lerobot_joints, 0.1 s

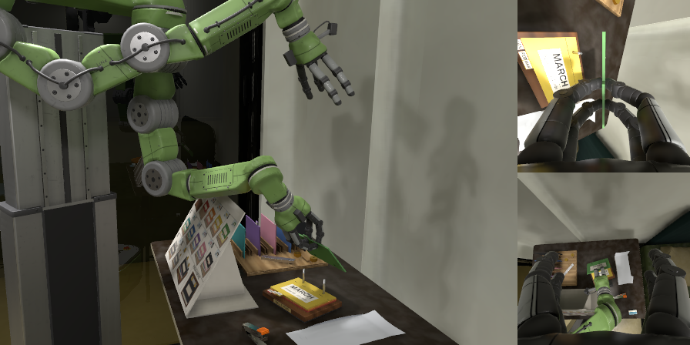R joints -56 57 48 17 151 107 -127, 464 404 563, 23 50 -83, 87 -48 -5, 126, tips 18 -74 147, 18 74 147, -18 74 147, -18 -74 147. L joints 13 -11 12 104 112 104 26, 422 425 178, 14 62 -77, 21 74 64, 0, tips 18 6 146, 18 -7 146, -18 -6 146, -18 7 145. Torso joints 816. Base. Camera 1063 -484 578, -66 72 -20, 73 68 2
{"right_j1.pos": -55.7, "right_j2.pos": 56.9, "right_j3.pos": 47.7, "right_j4.pos": 16.7, "right_j5.pos": 151.3, "right_j6.pos": 106.7, "right_j7.pos": -127.0, "right_grip.pos": 100, "right_thumb_x.pos": 18.4, "right_thumb_y.pos": -73.9, "right_thumb_z.pos": 146.7, "right_index_x.pos": 18.4, "right_index_y.pos": 73.7, "right_index_z.pos": 146.7, "right_middle_x.pos": -18.4, "right_middle_y.pos": 73.7, "right_middle_z.pos": 146.7, "right_ring_x.pos": -18.4, "right_ring_y.pos": -73.7, "right_ring_z.pos": 146.7, "left_j1.pos": 12.7, "left_j2.pos": -10.8, "left_j3.pos": 11.8, "left_j4.pos": 103.7, "left_j5.pos": 112.1, "left_j6.pos": 103.5, "left_j7.pos": 26.3, "left_grip.pos": 0, "left_thumb_x.pos": 18.4, "left_thumb_y.pos": 5.9, "left_thumb_z.pos": 145.7, "left_index_x.pos": 18.4, "left_index_y.pos": -6.9, "left_index_z.pos": 146.0, "left_middle_x.pos": -18.4, "left_middle_y.pos": -6.3, "left_middle_z.pos": 146.0, "left_ring_x.pos": -18.4, "left_ring_y.pos": 6.7, "left_ring_z.pos": 145.4, "t1.pos": 815.9, "forward.pos": 0.0, "left.pos": 0.0, "turn_left.pos": 0.0}

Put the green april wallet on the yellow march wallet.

{"right_j1.pos": -55.7, "right_j2.pos": 56.9, "right_j3.pos": 47.7, "right_j4.pos": 16.7, "right_j5.pos": 151.3, "right_j6.pos": 106.7, "right_j7.pos": -127.0, "right_grip.pos": 100, "right_thumb_x.pos": 18.4, "right_thumb_y.pos": -73.8, "right_thumb_z.pos": 146.7, "right_index_x.pos": 18.4, "right_index_y.pos": 73.6, "right_index_z.pos": 146.7, "right_middle_x.pos": -18.4, "right_middle_y.pos": 73.6, "right_middle_z.pos": 146.7, "right_ring_x.pos": -18.4, "right_ring_y.pos": -73.6, "right_ring_z.pos": 146.7, "left_j1.pos": -0.6, "left_j2.pos": -8.1, "left_j3.pos": 6.2, "left_j4.pos": 95.8, "left_j5.pos": 96.0, "left_j6.pos": 101.5, "left_j7.pos": 48.4, "left_grip.pos": 0, "left_thumb_x.pos": 18.4, "left_thumb_y.pos": -19.1, "left_thumb_z.pos": 130.5, "left_index_x.pos": 18.4, "left_index_y.pos": 28.0, "left_index_z.pos": 121.9, "left_middle_x.pos": -18.4, "left_middle_y.pos": 28.7, "left_middle_z.pos": 122.1, "left_ring_x.pos": -18.4, "left_ring_y.pos": -26.9, "left_ring_z.pos": 122.5, "t1.pos": 815.9, "forward.pos": -0.1, "left.pos": 0.0, "turn_left.pos": 0.0}
